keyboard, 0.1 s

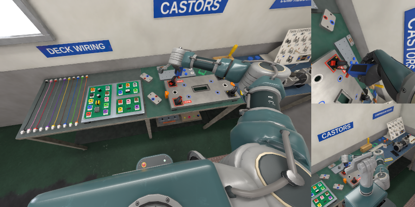R 148 494 563, 47 86 17, -33 0 94, 36, tips 12 21 124, 21 71 125, 4 72 126, -13 73 122, -27 88 110. Base. Head -10 60. Camera 718, 0 87 50, 100 0 0

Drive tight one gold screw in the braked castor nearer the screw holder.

> x15 thumb 2 1 -1 ring 0 2 0
